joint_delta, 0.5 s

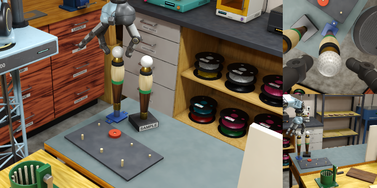R joints 46 43 89 111 -45 74 -147, 593 149 1163, 0 0 -100, -91 -42 0, 55, tips 0 -40 176, 30 124 157, 0 38 178, -30 125 157. Torso joints 534. Base. Camera 1508 -875 1760, -54 69 -49, 77 63 4

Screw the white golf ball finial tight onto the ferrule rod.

R501525520501479519399500t500500500i500500500m500500500r500500500 B500500500
